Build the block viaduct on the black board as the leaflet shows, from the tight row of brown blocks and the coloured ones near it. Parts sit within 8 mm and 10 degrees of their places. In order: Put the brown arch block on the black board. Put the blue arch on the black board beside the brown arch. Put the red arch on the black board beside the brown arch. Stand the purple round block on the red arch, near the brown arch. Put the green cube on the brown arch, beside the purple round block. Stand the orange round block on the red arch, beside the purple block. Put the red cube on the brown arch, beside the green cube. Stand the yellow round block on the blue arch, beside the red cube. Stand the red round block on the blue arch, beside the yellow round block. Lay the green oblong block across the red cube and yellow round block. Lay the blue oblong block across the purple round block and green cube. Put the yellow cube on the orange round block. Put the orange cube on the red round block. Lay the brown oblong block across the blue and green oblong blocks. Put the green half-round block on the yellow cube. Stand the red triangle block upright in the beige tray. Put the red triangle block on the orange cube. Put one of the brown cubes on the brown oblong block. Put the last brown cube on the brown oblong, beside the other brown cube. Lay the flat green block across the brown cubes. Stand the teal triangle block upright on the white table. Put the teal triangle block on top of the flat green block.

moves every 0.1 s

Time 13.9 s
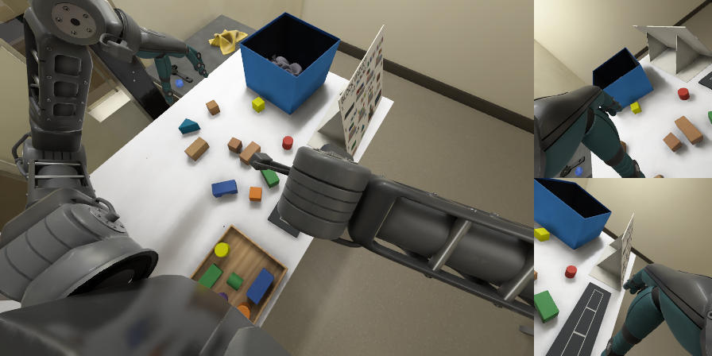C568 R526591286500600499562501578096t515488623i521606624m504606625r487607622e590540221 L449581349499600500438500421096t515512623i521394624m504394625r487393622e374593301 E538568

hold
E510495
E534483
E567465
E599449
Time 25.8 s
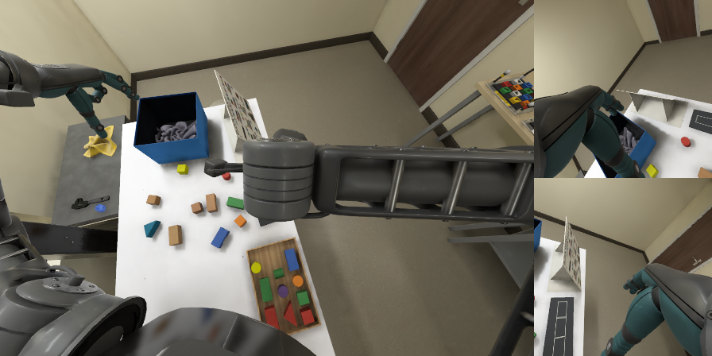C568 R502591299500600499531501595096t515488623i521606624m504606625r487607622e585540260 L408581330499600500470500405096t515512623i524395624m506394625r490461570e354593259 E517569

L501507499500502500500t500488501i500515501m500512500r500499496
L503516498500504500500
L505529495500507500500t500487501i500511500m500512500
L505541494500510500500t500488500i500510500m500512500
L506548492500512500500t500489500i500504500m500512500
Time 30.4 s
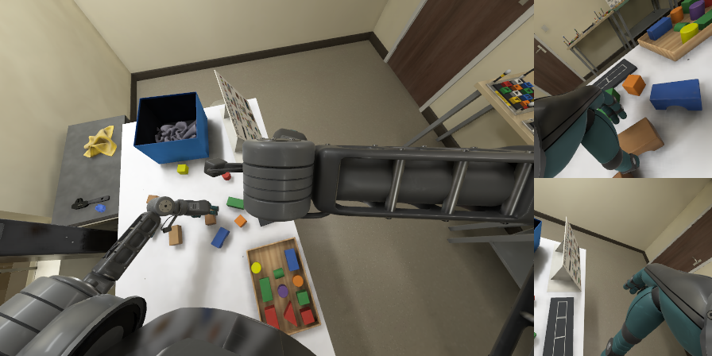C568 R502591299500600499531501595096t515488623i521606624m504606625r487607622e585540260 L424709293499600499402499481061t515491624i523415625m506416625r490460566e375625214 E517569

L500515500501500500500e508507501
L501516500
L500515500
L500512500
L500507500
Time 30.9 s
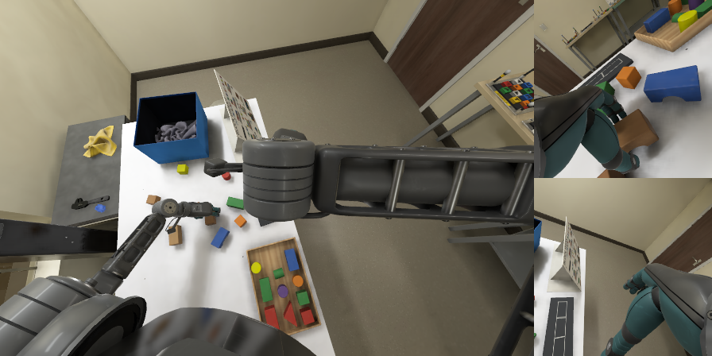C568 R502590299500600499531501595096t515488623i521606624m504606625r487607622e585540260 L424716293499600500402499481061t515491624i523415625m506416625r490460566e378628215 E517569

hold
hold
hold
Lt500487500i500513500m500512500
hold
Lt500488500i500512500m500512500
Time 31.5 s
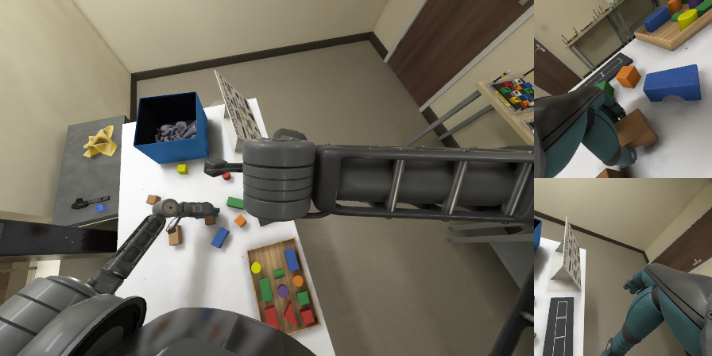C568 R502590299500600499531501595096t515488623i521606624m504606625r487607622e585540260 L424716293499600500402499481041t515481624i523426625m506426625r490460566e378628215 E517569

Lt500497500i500501500m500501500
Lt502481496i499507499m500506498r500500498
Lt503465488i498515496m500514494r500500497
Lt504459484i498520495m499519493
Lt504462485r500500497
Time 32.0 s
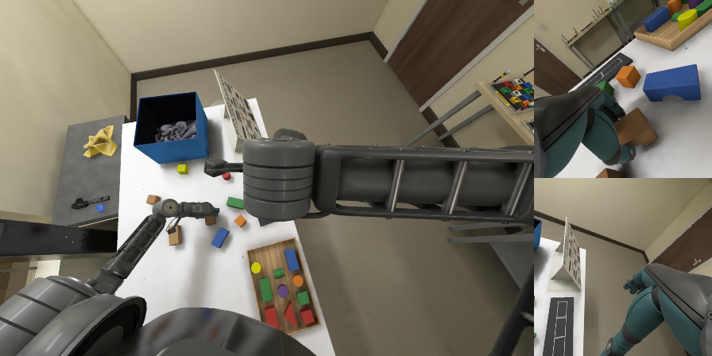C568 R502590299500600499531501595096t515488623i521606624m504606625r487607622e585540260 L424717293499600500402499481037t515478624i523426625m506426625r490460563e378628215 E517569

L500494501t504459483i498525493m499523492r500500497
L500485501t504461484i498524493m500522492
L504475503t503465487i499521494m500520493r500500497
L511465506t502470490i499517496m500516495
L523465511500499500500t501475493i499514497m500513496r500499497
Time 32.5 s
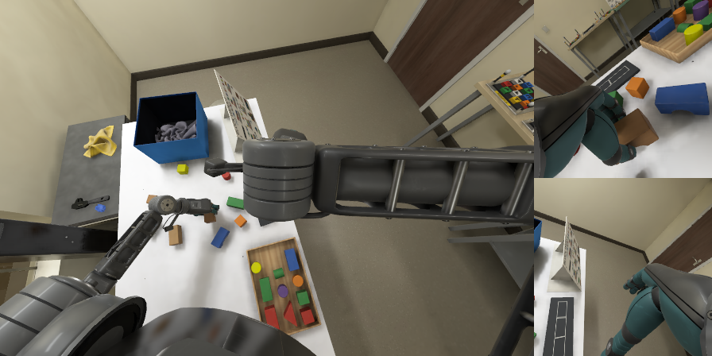C568 R502590299500600499531501595096t515488623i521606624m504606625r487607622e585540260 L427704295499600501402499481037t515479624i524427625m506427625r490460559e375626214 E517569

L535473517500498500500t501479494i499511498m500511497e509510512
L542482520500498500500t501482496i499510499m500509498r500499498e517517518
L545489522500498500500t500484496i499509498r500499499e521519522
L545493522500498500500t501481496i499511498m499511497r500499499e524520524
L546496522500498499500t501479495r500499499e527519524
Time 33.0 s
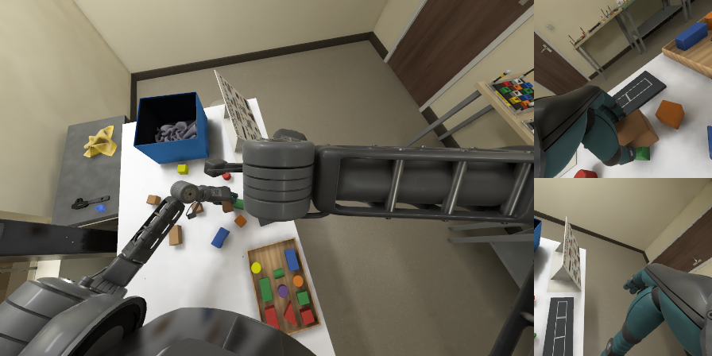C568 R502591299500600499531501595096t515488623i521606624m504606625r487607622e585540260 L448697305499600501403499477038t515480624i524427625m507427625r490458556e384634224 E517569

L545500522500498499500t502473493i499513497m499513496r500499499e530518524
L545502522500497500500t503471491i499514496m500514495
L545504522500497500500t503469491i499516496m500515495
L545508522501498500500t503470491
L542513521501498500500
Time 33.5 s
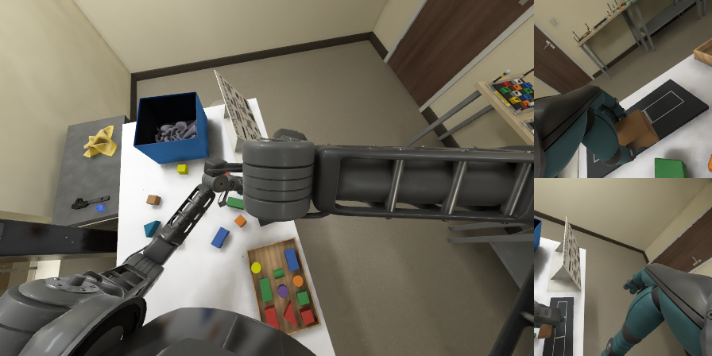C568 R502591299500600499531501595096t515488623i521606624m504606625r487607622e585540260 L476700318499600501404499472037t515480624i524428625m507427625r490457556e402643238 E517569

L539518519500497499500i498514497
L531519515t503472492m499514496
L521517509e513500516
L510512505t503474493i498513497m499513496e501498512
Lt503475493i498512497e498499506
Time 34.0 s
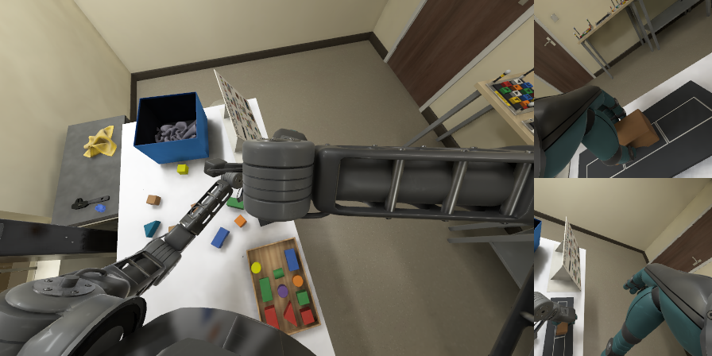C568 R502591299500600499531501595096t515488623i521606624m504606625r487607622e585540260 L488709323499600500404499470037t515480624i524427625m506427625r490457556e413644248 E517569

Lt502476494m499512496
hold
hold
L499504497502499500500
L499508495503499500500t502474493i499513497
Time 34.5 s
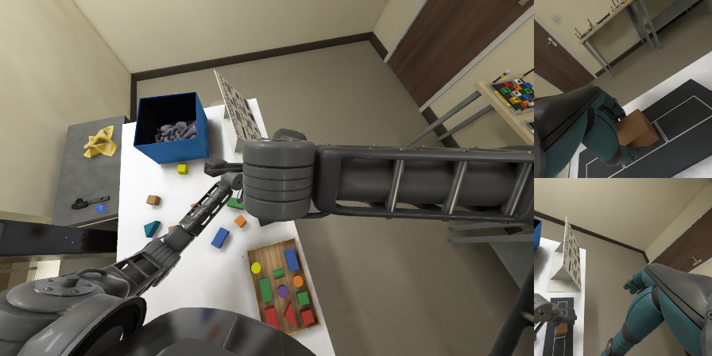C568 R502591299500600499531501595096t515488623i521606624m504606625r487607622e585540260 L488710323499600502405500470037t515480624i523427625m506427625r490457556e413644247 E517569

L499509495
L499508499
L500507501
L501506500
hold
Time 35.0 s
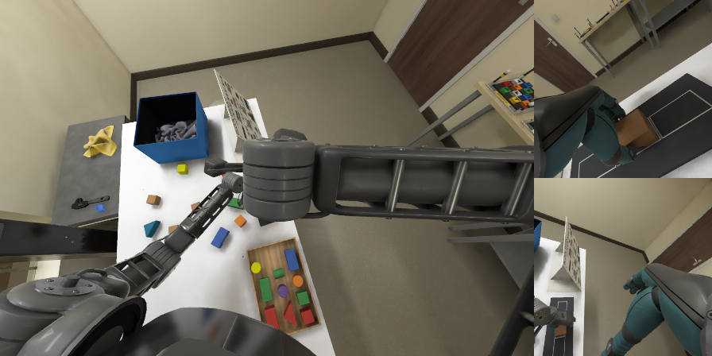C568 R502591299500600499531501595096t515488623i521606624m504606625r487607622e585540260 L487714322499600503405500470037t515480624i523428625m506427625r490457556e413644246 E517569

L500500500
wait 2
Lt501486497i500507499m500507498
Lt501500500i500501500m500501500
Lt500502500i500498500m500498500
Lt500504500i500496500m500496500
Lt500510500i500489500m500489500r500501502
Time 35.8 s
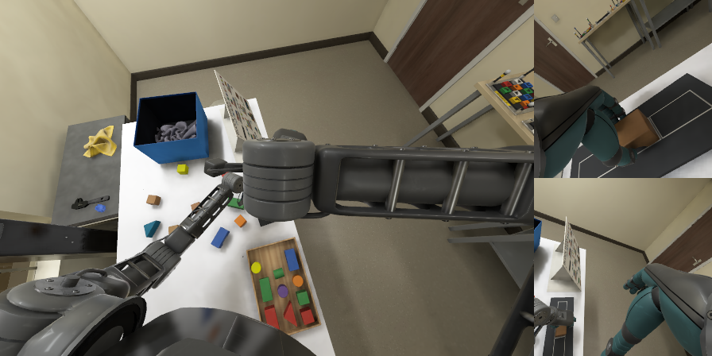C568 R502591299500600499531501595096t515488623i521606624m504606625r487607622e585540260 L487714322499600503405500470043t515483624i524425625m506425625r490457556e413644246 E517569

Lt500511500i500489500m500489500r500502506
Lt500507500i500493500m500493500r500502508
Lt500502500r500502506
Lr500501504
Lr500500503
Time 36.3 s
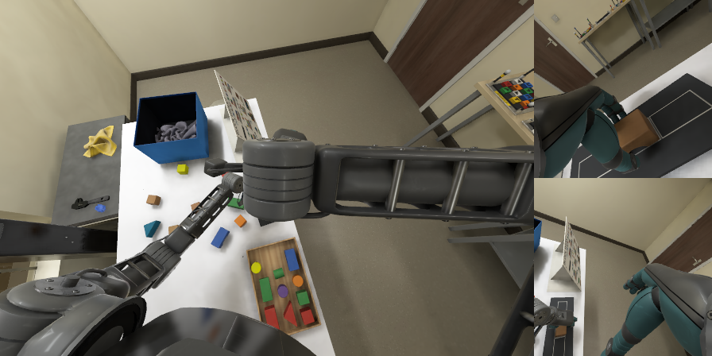C568 R502591299500600499531501595096t515488623i521606624m504606625r487607622e585540260 L487714322499600503405500470062t515492625i524415625m506415625r490460564e413644246 E517569

L500494500
L500484500
L496476496500501500500
L489472488500504500500
L481478477500508501500
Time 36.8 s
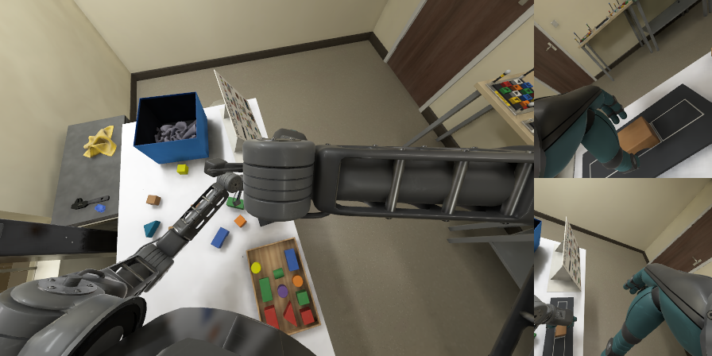C568 R502591299500600499531501595096t515488623i521606624m504606625r487607622e585540260 L485704320500600503404501472062t515492625i524415625m506415625r490460566e408643244 E517569

L473491469499513501500
L468500463499516500500e464489484
L466502461499517500500e463486482
L465503460499517500500e463484484
L465503460499517500500
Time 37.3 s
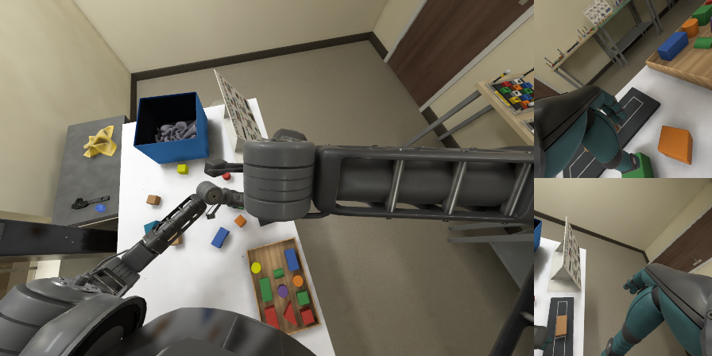C568 R502591299500600499531501595096t515488623i521606624m504606625r487607622e585540260 L466703298500600503400500504062t515492625i524415625m506415625r490460566e388637235 E517569

L465503460499517500500
L465503460499516501500
L465503461499516501500
L466503460499517500500e472475488
L469503464499516500500e477477490
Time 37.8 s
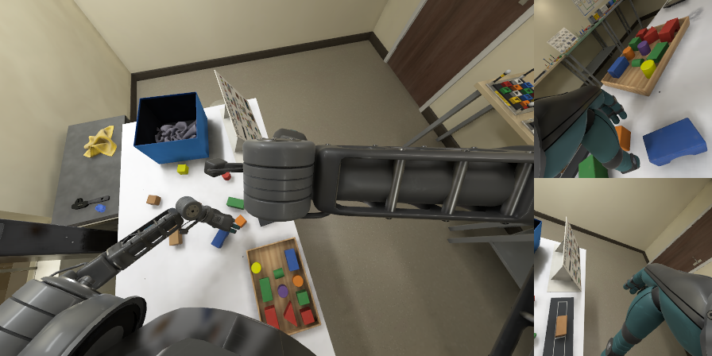C568 R502591299500600499531501595096t515488623i521606624m504606625r487607622e585540260 L447704276500600502406499535062t515492625i524415625m506415625r490460566e370624228 E517569

L474503470499515501500
L480505478500511501500
L486510485500505500500
L492510491
hold
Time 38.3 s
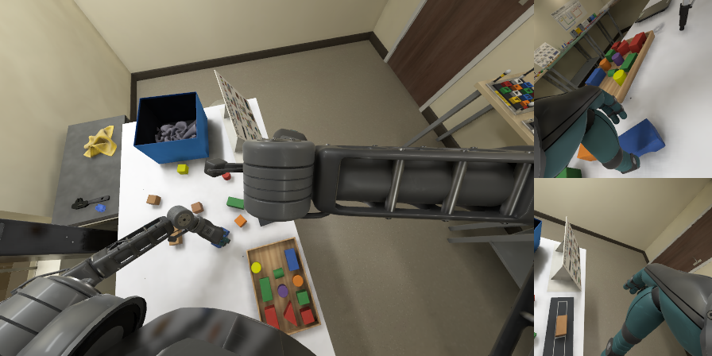C568 R502591299500600499531501595096t515488623i521606624m504606625r487607622e585540260 L439707267500600501412499547062t515492625i524415625m506415625r490460566e364617226 E517569

L500501500
hold
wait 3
L501500500
hold
hold
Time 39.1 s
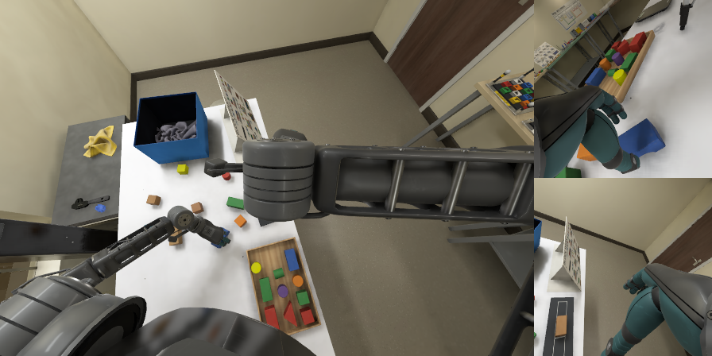C568 R502591299500600499531501595096t515488623i521606624m504606625r487607622e585540260 L439707267500600501411499546062t515492625i524415625m506415625r490460566e364617226 E517569

hold
L500505500
L500511501499500500500
L500515501
L500516501
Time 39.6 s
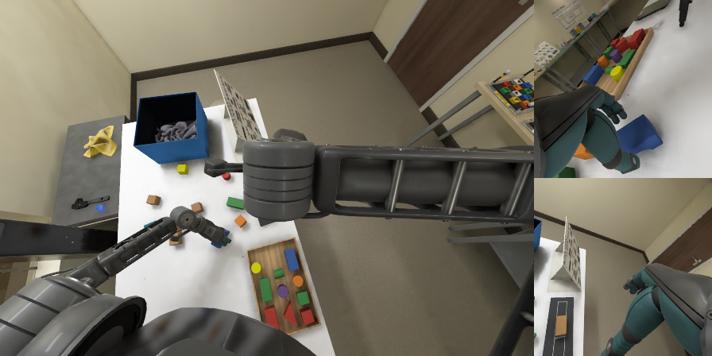C568 R502591299500600499531501595096t515488623i521606624m504606625r487607622e585540260 L439712267500600500411499547062t515492625i524415625m506415625r490460566e366619226 E517569

L500515500
L500512500
L500507500
hold
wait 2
Lt500489500i500512500m500512500
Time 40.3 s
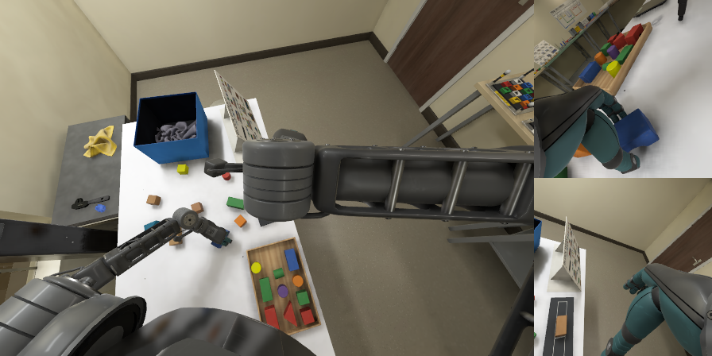C568 R502591299500600499531501595096t515488623i521606624m504606625r487607622e585540260 L439717267500600500411499546062t515492625i524415625m506415625r490460566e368622227 E517569

hold
Lt500489500i500512500m500512500
Lt500497500
Lt500494499i500504499m500503499
Lt502477494i499511497m500510496r500500498
Lt503461486i498518495m500517493r500500497
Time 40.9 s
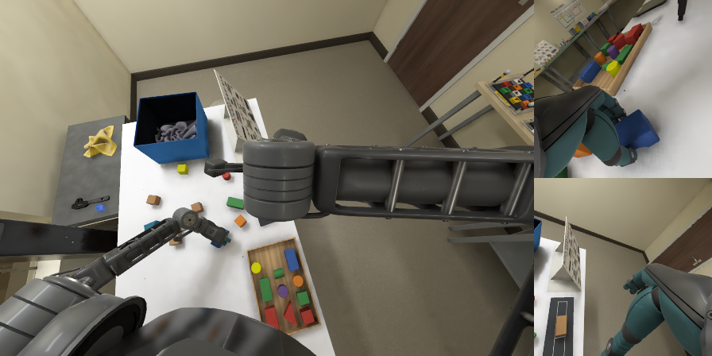C568 R502591299500600499531501595096t515488623i521606624m504606625r487607622e585540260 L439717267499600500411499547039t515481624i524428625m506428625r490460566e368622227 E517569

Lt504457483i498521494m499520492
L500494500t504458483i497523493m499522491r500500497
L500484500t504461485m499521492r500500497
L502474505499499500500t503465488i498520495m500519494
L507468514499497500500t502472491i499516496m500515495r500500497e495495503
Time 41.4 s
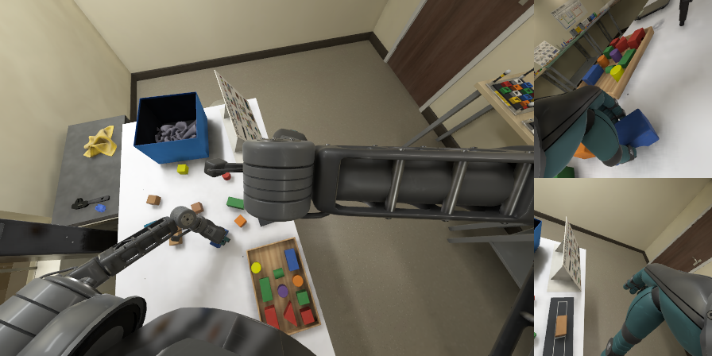C568 R502591299500600499531501595096t515488623i521606624m504606625r487607622e585540260 L439712268499600500411499546037t516480624i523428625m506428625r490459561e366619227 E517569

L514472526500493500500t501478494i499513497m500512496
L521483537500489500500t501484496i499510498m500509497r500499497
L524491544500487500500t500488498i499508499m500507498
L524493547500486500500t500488498i499507499r500499498
L524493546500486499500t501483497i499509498m499509498r500499499
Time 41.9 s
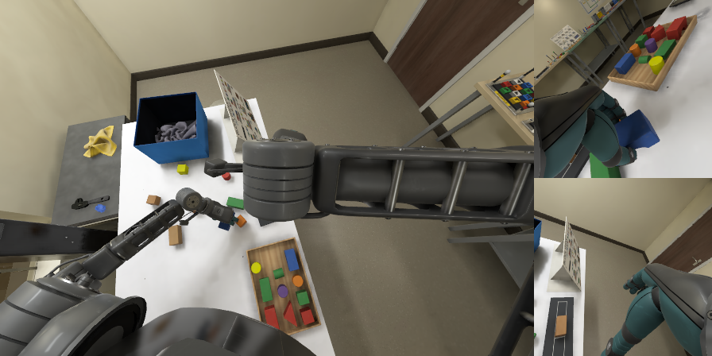C568 R502591299500600499531501595096t515488623i521606624m504606625r487607622e585540260 L450701288499600500404499527039t515482624i524429626m507428625r490458557e373626234 E517569

L525494546500486499500t502476495i499511498m499511497r500499499
L525494546500486500500t503471493i499514497m499513496r500499499e529519520
L525494546501486500500t503471492
L525496545501486500500t503473493
L524497546500487500500t502476494i498513497m500512496
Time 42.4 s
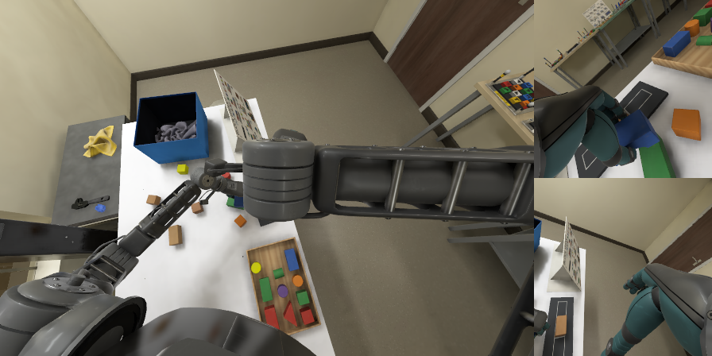C568 R502591299500600499531501595096t515488623i521606624m504606625r487607622e585540260 L464699313500600500400500500037t515481624i524429626m506429625r490457556e388636246 E517569

L524497547500488500500t502477495i498512497m500511496
L525498547501487500500t502479495i498511497
L524500544501486500500t502481496i499510498m500509497
L522500540500486500500i499509498
L517501533500489500500t501481496
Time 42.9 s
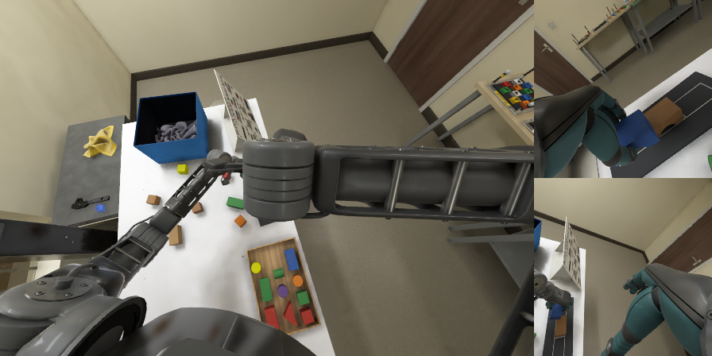C568 R502591299500600499531501595096t515488623i521606624m504606625r487607622e585540260 L477698338500600499403499475038t516481624i524429626m506429625r490457556e406638261 E517569

L512505524501494500500i499510498
L507506513t501480496
hold
hold
hold
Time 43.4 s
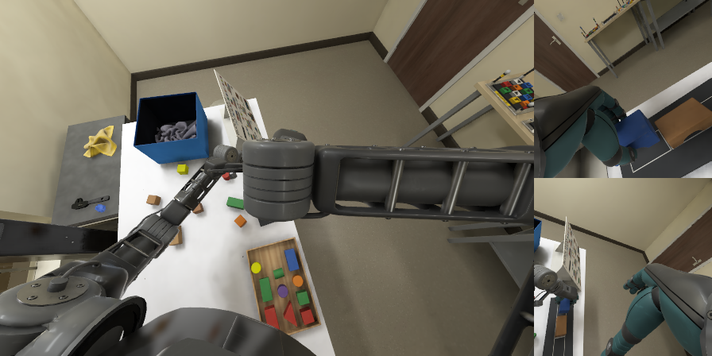C568 R502591299500600499531501595096t515488623i521606624m504606625r487607622e585540260 L481700344500600500404500470038t516482624i524429626m506429625r490457556e411638265 E517569

hold
L498508502500499500500
L497517503
L499522502
L500523500
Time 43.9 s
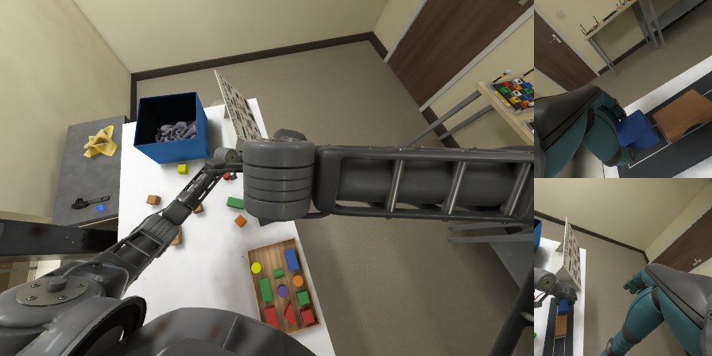C568 R502591299500600499531501595096t515488623i521606624m504606625r487607622e585540260 L480706345500600500405500470038t516482624i524429626m506429625r490457556e413638266 E517569

L501519499
L500514499
L500509499
L501507499
L501504499
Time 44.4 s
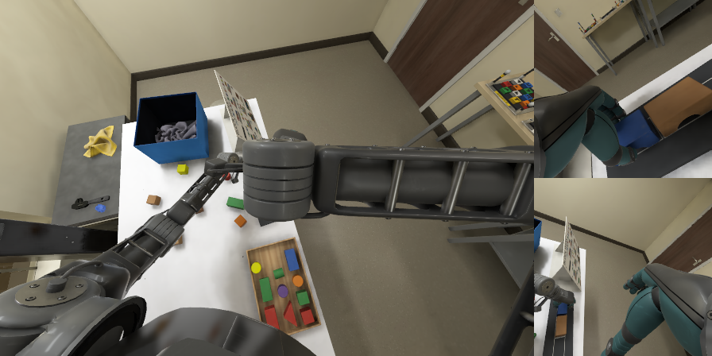C568 R502591299500600499531501595096t515488623i521606624m504606625r487607622e585540260 L480714344500600500405500470038t516482624i524429626m506429625r490457556e416638266 E517569

hold
hold
L500494499
L500487499
L500483500e496502496
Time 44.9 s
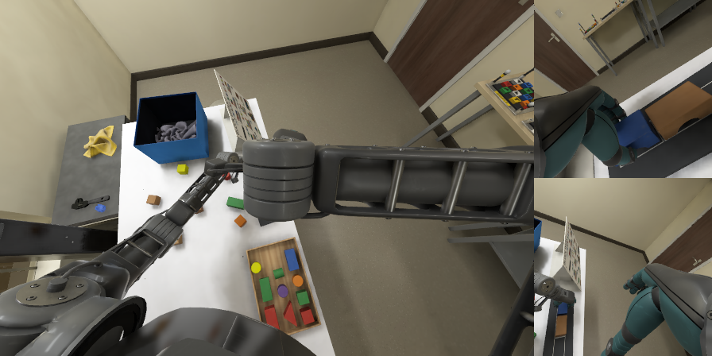C568 R502591299500600499531501595096t515488623i521606624m504606625r487607622e585540260 L480710344500600500405500470038t516482624i524429626m506429625r490457556e414638265 E517569

L499482500e496501496
L500482500
L500482500
L500484500
L500488500
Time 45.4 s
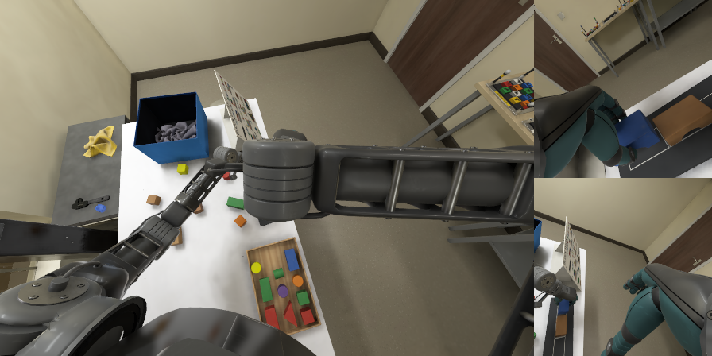C568 R502591299500600499531501595096t515488623i521606624m504606625r487607622e585540260 L480701344500600500405500470038t516482624i524429626m506429625r490457556e412639264 E517569

L500494500
hold
hold
L500508502
L500516504
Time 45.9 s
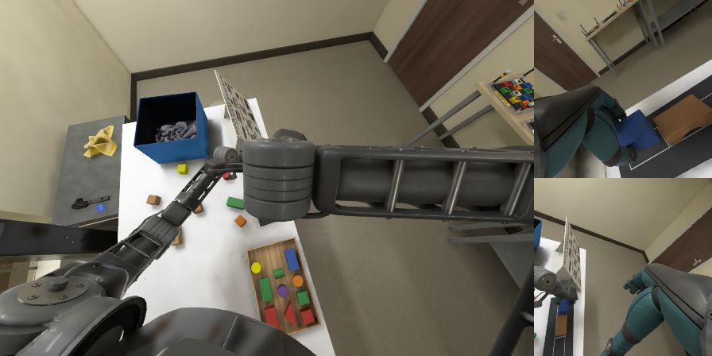C568 R502591299500600499531501595096t515488623i521606624m504606625r487607622e585540260 L480703345500600500405500470038t516482624i524429626m506429625r490457556e412638265 E517569

L500521503
L501523501
L500519499
L500512498
L501508499
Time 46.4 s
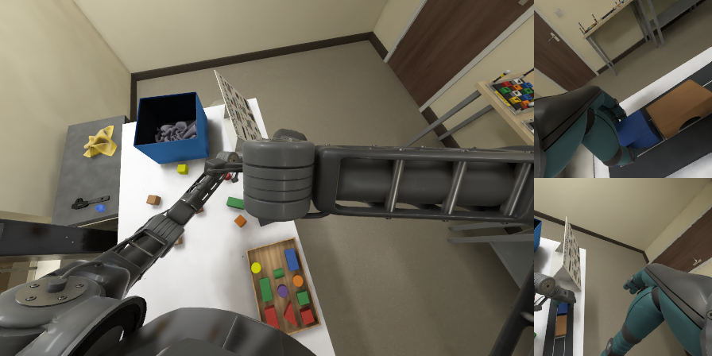C568 R502591299500600499531501595096t515488623i521606624m504606625r487607622e585540260 L480713345500600500405500470038t516482624i524429626m506429625r490457556e415638266 E517569

L501507498
L501504499
hold
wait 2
Rr500499500
Ri501500500m501500500r500480501
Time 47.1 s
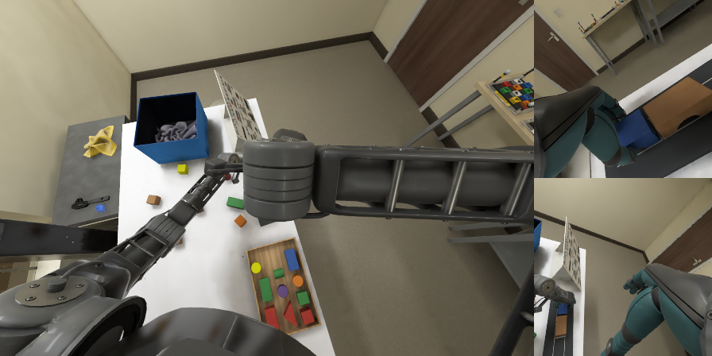C568 R502591299500600499531501595096t515488623i521606624m504606625r487606622e585540260 L481714344500600500405500470038t516482624i524429626m506429625r490457556e416639266 E517569

Ri502500500m502500500r501448487
Rr502437457
Ri502500500r502458447
Rr502485460
Rr501498486
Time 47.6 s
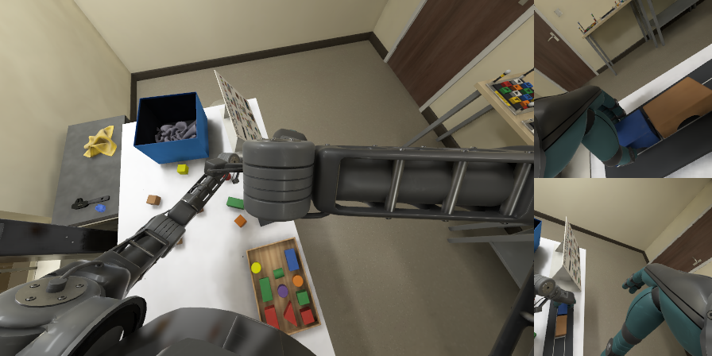C568 R502591299500600499531501595096t515488623i524605624m506606625r490540570e585540260 L481714344500600500405500470038t516482624i524429626m506429625r490457556e416639266 E517569

Rr500500495
R500501499t500505501i500493501m500494500 Lt501484497i499508498m499507498
R500504494500502500500t500512501i500485501m500488500 Lt500495499i500503499m500502499
R500508489500506500500t500512501i500486501m500488500r500500499 Lt500501500i500499500m500499500
R499510488500511500500t500513500i500489500m500488500e490495504 Lt500503500i500497500m500497500
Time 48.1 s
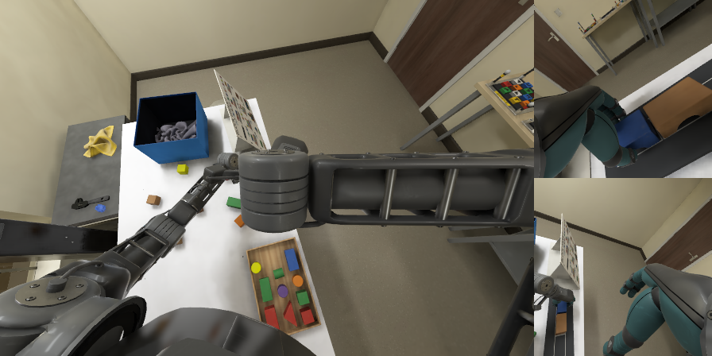C568 R502593296500600499537501593078t515500624i524591626m506594625r490540567e584540261 L481714344500600500405500470041t516483624i524428626m506428625r490457556e416639266 E517569

R498510489500516500500t500512500i500489500m500488500e484483502 Lt500505500i500495500m500495500
R499512488500518500500t500512500i500491500m500488500e480475500 Lt500511500i500486500m500487500r500502504
R500515485500519500500t500507500i500498500m500497500r500500499e479480501 L500499500t500508500i500489500m500490500r500503506
R499517482500519500500t501521498i499492499m500491498r500500497e478483502 L500489500t500503500i500493500r500503507
R499518482500518500500t500505500i500496500m500497500r500500499e478488503 L499479498r500501506
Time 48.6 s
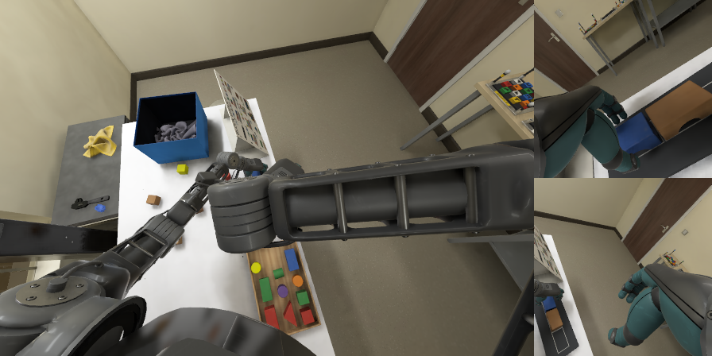C568 R501601287500600500566501575045t516520624i523579625m506580624r490540565e573530262 L481710344500600500405500470062t515492624i524415626m506416625r490460562e415639265 E517569

R499518483500518500500t501519497i499488499m500488498r500501498e479492504 L496473491500501500500
R500518482499519500500t499491501i500503500m501501501r500500502e477490502 L493473482500503500500i500501500r500499503
R499518482499519500500e479495504 L491482477500507500500
R499518483500518500500e482503507 L490493474500512500500
R500518483500518500500t500495500 L489498472500513500500
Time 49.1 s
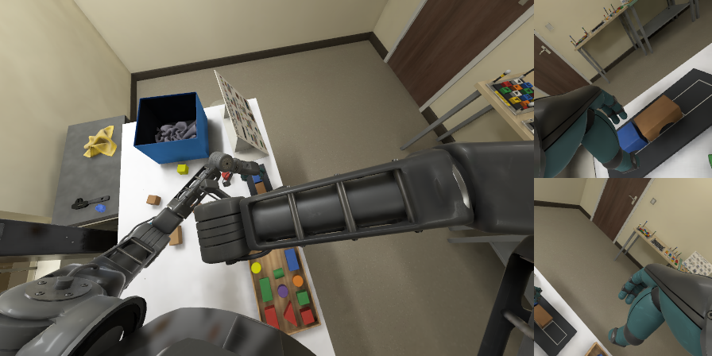C568 R501611278499600500588501547051t515514625i523580625m507580625r490540566e562528265 L476701333500600501402500482060t515491624i524416626m506416625r490460566e405639259 E517569

R500517483500519500500 L488499469499512500500
R499518482499519500500e489517510 L488499468499511500500
R499518483499519500500e495529513 L488499468500512500500
R500518483500518500500e499538514 L488499468500512500500
R500518483500518500500e502543513 L488499468499511500500
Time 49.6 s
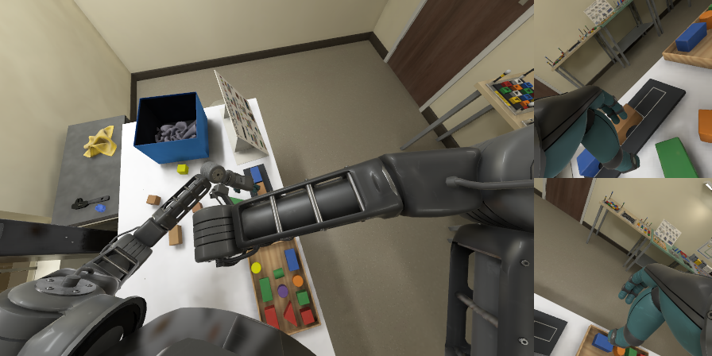C568 R501620268500600500599500513052t515513624i523580625m507580625r490540566e558540271 L469700316499600501400499504060t515491624i524416626m506416625r490460566e394637251 E517569

R500518483500519500500e504547511 L488499469499511500500
R500518483500519500500e502541507 L488499469500512500500
R500518482500519500500e501534504 L488499468500512500500
R500518482500518500500e501527502 L488499468500511500500
R500518483500518500500e500520501 L488499469500511500500
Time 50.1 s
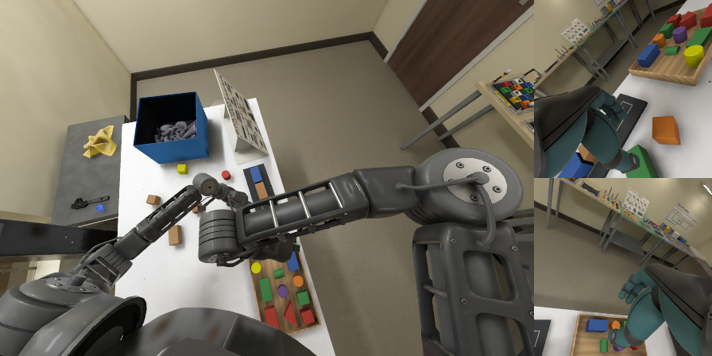C568 R501629259500600500598500481052t515513624i523580625m507580625r490540566e559560274 L463699300500600501403499524060t515491624i524416626m506416625r490460566e383633244 E517569

R500518483500519500500e501516501 L488499469499511500500
R499518483500519501500e503512500 L487499469499512500500
R499518482499518501500e502506500 L487499468500512500500
R500517482499518500500 L488499468500511500500
R500517483500519500500 L488499469500511500500
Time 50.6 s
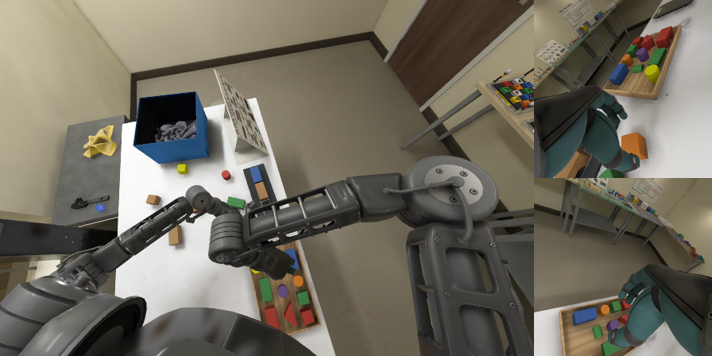C568 R500640249500600500583500445052t515513624i523580625m507580625r490540566e560566274 L456698281500600501411499546060t515491624i524416626m506416625r490460566e374627238 E517569

R500518483500519500500 L488499469499511500500e487488490
R500518483500519500500 L488499468499512500500e488487490
R500518483500518500500 L488499468500512500500
R499518483500518501500 L488499469500511500500
R499518482499519501500 L488499468500511500500
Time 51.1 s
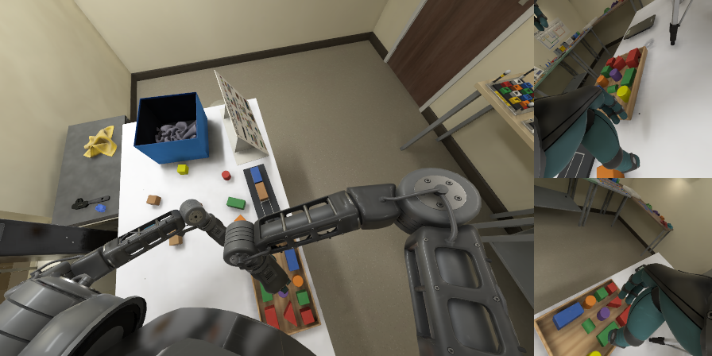C568 R500650239500600501559501419052t515513624i523580625m507580625r490540566e564575273 L449698264500600501424500565060t515491624i524416626m506416625r490460566e366620234 E517569

R500518482499519500500 L488499468500511500500
R500518483500518500500 L488498469500511500500
R500517483500518501500 L488498469500512500500
R500517483500519501500 L488499468499512500500
R500518483500519500500 L489499469499511500500e492489495
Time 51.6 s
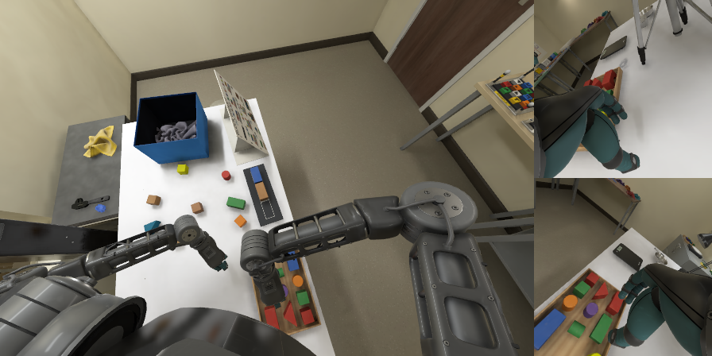C568 R500659230500600500530500405052t515513624i523580625m507580625r490540566e571583269 L443697248500600500438500579060t515491624i524416626m506416625r490460566e359612232 E517569

R500518483500518500500e516519489 L491499476500509500500
R500517482500518501500e522529482 L493500483500506501500
R500518483500519501500e524533477 L497500492
R500518483500519500500e520526479
R500518483500518500500e517516483 L500500500500500500500
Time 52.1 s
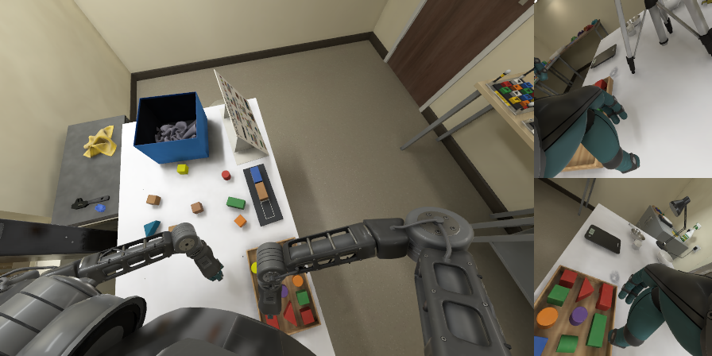C568 R499669220500600500491500400052t515513624i523580625m507580625r490540566e581596260 L439697241500600500446500584060t515491624i524416626m506416625r490460566e357609231 E517569

R500518483500518500500
R500518482500519501500
R500517482500519501500
R500517482500518500500
R500518483500518500500
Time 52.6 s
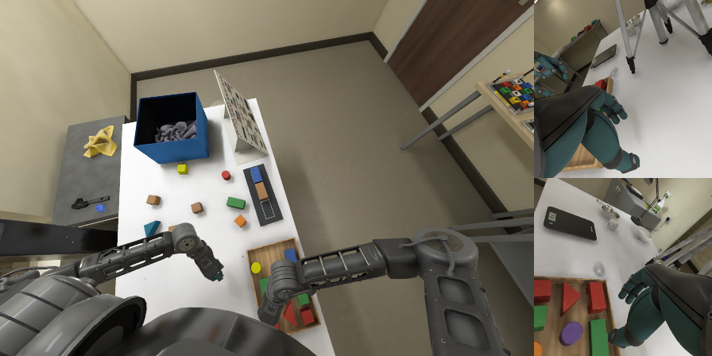C568 R499679210501600500457500410052t515513624i523580625m507580625r490540566e589604250 L440697240500600500446500584060t515491624i524416626m506416625r490460566e358609231 E517569

R500518483500519501500
R501518483500519501500
R500518482500519500500
R500518482500519500500
R500518482500518500500
